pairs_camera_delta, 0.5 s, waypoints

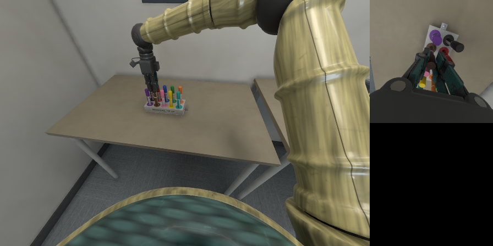R -174 -200 677, 0 69 72, 15 -71 68, 17. Base. Camera 518, 0 -69 -72

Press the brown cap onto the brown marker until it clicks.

position x=+1 y=+21 z=+23 grip=-17 | base forward=+0 left=+0 turn_left=+0.0
